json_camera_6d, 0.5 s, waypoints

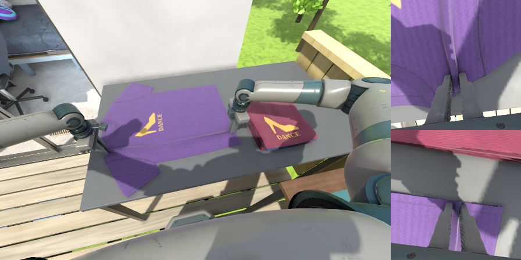R 190 -2 804, 0 57 82, 21 81 -55, 14. L -423 102 732, 0 57 82, 21 81 -56, 14. Base. Head -12 55. Camera 1473, 0 -57 -82
{"right": {"position": [0.190, -0.002, 0.804], "rotation": [0.978, -0.168, 0.121, 0.207, 0.806, -0.555], "gripper": 0.014}, "left": {"position": [-0.423, 0.102, 0.732], "rotation": [0.979, -0.168, 0.118, 0.205, 0.806, -0.555], "gripper": 0.014}, "base": [0.000, 0.000, 0.000], "head": [-0.211, 0.962]}

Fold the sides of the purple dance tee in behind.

{"right": {"position": [0.189, 0.000, 0.807], "rotation": [0.980, -0.161, 0.116, 0.198, 0.807, -0.556], "gripper": 0.009}, "left": {"position": [-0.424, 0.104, 0.734], "rotation": [0.979, -0.168, 0.118, 0.205, 0.804, -0.558], "gripper": 0.009}, "base": [0.000, 0.000, 0.000], "head": [-0.213, 0.960]}
